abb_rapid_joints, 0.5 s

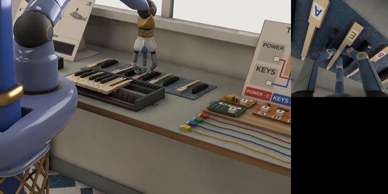R joints -5 59 -38 77 39 56 -118, 602 -161 19, 1 0 -100, 21 98 0, 17, tips 0 -18 147, 13 8 147, -14 9 147. Torso joints 515. Base. Camera -1140 -750 611, 89 29 -35, 33 -94 5
MoveAbsJ [-5.3,59.2,-37.7,76.9,39.2,56.4,-117.9], vmax, fine, tool0;
g_MoveTo 17.5;
Set_thumb [0.0,-18.4,147.0];
Set_index [12.9,7.5,146.9];
Set_middle [-14.4,8.9,146.8];
Set_torso [515.0];
Set_base [0.0,0.0,0.0];

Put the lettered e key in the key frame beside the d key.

MoveAbsJ [-5.2,59.3,-37.6,76.9,39.4,56.1,-118.0], vmax, fine, tool0;
g_MoveTo 9.5;
Set_thumb [0.0,7.5,132.7];
Set_index [-13.9,-8.5,126.8];
Set_middle [13.5,-7.9,127.0];
Set_base [0.1,-0.1,0.0];
